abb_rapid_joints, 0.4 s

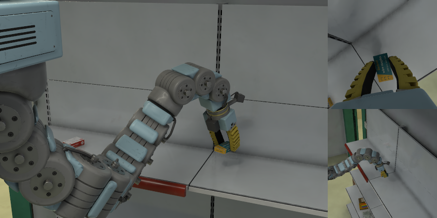R joints 49 18 -31 21 -45 -39 -12, 751 -245 86, 39 -15 -91, -36 -93 0, 36. Torso joints 528. Base. Camera -397 -503 564, 88 36 -30, 38 -93 0
MoveAbsJ [48.6,18.1,-30.7,20.6,-45.1,-38.9,-12.2], vmax, fine, tool0;
g_MoveTo 35.7;
Set_torso [528.2];
Set_base [0.0,0.0,0.0];

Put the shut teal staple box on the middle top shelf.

MoveAbsJ [50.5,17.8,-30.4,20.8,-43.2,-38.9,-16.0], vmax, fine, tool0;
g_MoveTo 32.9;
